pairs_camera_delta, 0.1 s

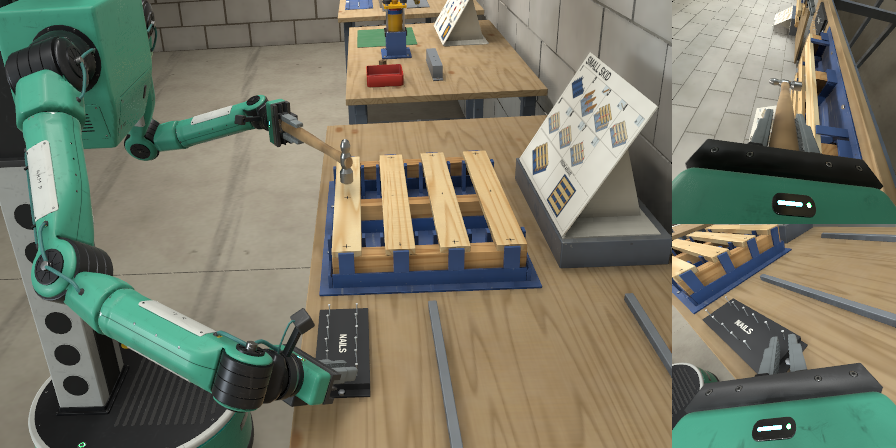R 12 230 1119, 67 11 74, 69 28 -66, 14. L -94 -226 1772, 53 36 -77, 5 89 46, 32. Base. Camera 749, -6 -89 -45

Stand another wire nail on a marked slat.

R: position x=+0 y=+0 z=+0 | L: position x=+0 y=-3 z=-2 rotation rx=-1.5 ry=+0.5 rz=-0.6 grip=-10 | base forward=+0 left=+0 turn_left=+0.0
